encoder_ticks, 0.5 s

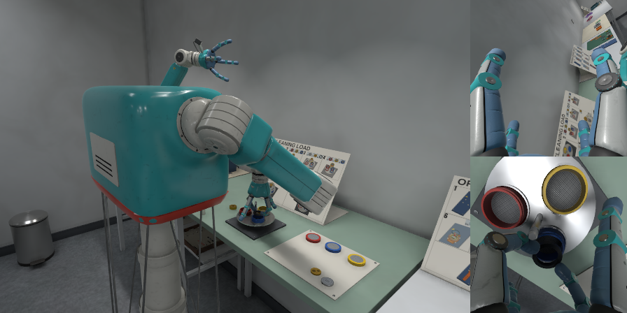R joints 48 22 -62 100 -126 97 -10, 367 -64 64, -1 1 -100, -6 -100 -1, 30, tips 0 -23 111, 84 0 118, 0 20 110, -83 0 119. L joints 53 57 3 113 -71 60 -94, 432 189 614, 37 -93 -7, -93 -37 5, 126, tips 0 73 123, 73 0 123, 0 -73 123, -73 0 123. Torso joints 577. Base. Camera -322 -720 532, 64 73 -26, 75 -66 0
2597,2300,1343,3187,612,3153,1933,30,0,-23,111,84,0,118,0,20,110,-83,0,119,2646,2699,2078,3335,1240,2729,981,126,0,73,123,73,0,123,0,-73,123,-73,0,123,577,0,0,2048

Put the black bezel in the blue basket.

2589,2297,1332,3170,601,3133,1924,15,0,-20,109,86,0,117,0,14,107,-86,0,116,2646,2699,2078,3335,1240,2729,981,126,0,73,123,73,0,123,0,-73,123,-73,0,123,577,0,0,2048
